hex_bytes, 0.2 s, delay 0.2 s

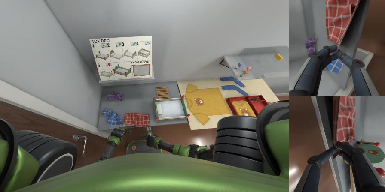R 36 1042 212, -8 58 81, 1 -82 58, 0, tips 0 -6 146, 12 4 147, -12 5 148. L -195 986 216, -4 71 71, 5 71 -71, 0, tips 0 3 146, 12 -7 148, -12 -2 146. Base. Camera 1063, 0 88 47, 100 0 0

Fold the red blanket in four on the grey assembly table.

8148B17CF86E80880FFFF800800800800800800800800800800800800800800800FFF800800800800800800800800800800800800
